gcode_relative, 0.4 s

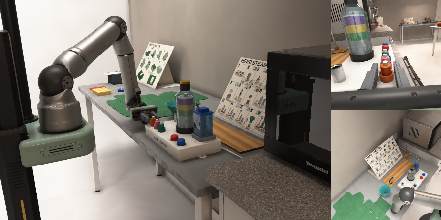R 396 15 70, -2 -100 -3, -100 2 0, 30. Base. Camera -117 -1217 491, 40 87 -28, 90 -43 -4

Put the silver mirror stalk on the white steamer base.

G91 G1 X0.0 Y0.0 Z21.5 A0.2 B0.0 C-0.2 S29.5
